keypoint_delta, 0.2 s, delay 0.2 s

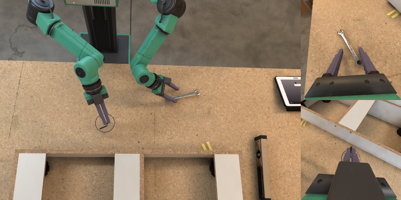R -76 1112 273, 30 69 -65, -91 -1 -42, 4. L 227 1256 438, 73 67 -13, -18 0 -98, 50. Camera 1281, 8 95 31, 100 -9 0

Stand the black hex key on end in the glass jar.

R500557501496501498504501502 L500506501501498500502498499
